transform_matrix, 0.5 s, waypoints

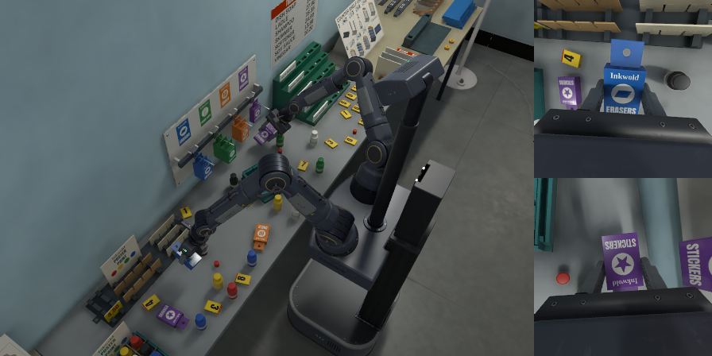R 609 -190 82, 51 33 -80, 86 -11 50, 54. L 471 518 125, 30 24 -92, 3 -97 -25, 53. Base. Camera -203 1014 1533, 35 -53 -77, -83 -56 0
right matrix: -0.076 0.859 0.506 0.609 0.936 -0.113 0.333 -0.190 0.344 0.499 -0.796 0.082; gripper: 0.054
left matrix: 0.954 0.026 0.298 0.471 -0.049 -0.969 0.242 0.518 0.295 -0.245 -0.923 0.125; gripper: 0.053
base: 0.000 0.000 0.000

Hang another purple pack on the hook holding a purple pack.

right matrix: -0.470 0.615 0.633 0.587 0.878 0.399 0.264 -0.197 -0.090 0.680 -0.728 0.133; gripper: 0.050
left matrix: 0.744 0.204 0.637 0.500 -0.097 -0.909 0.405 0.406 0.662 -0.363 -0.656 0.163; gripper: 0.050
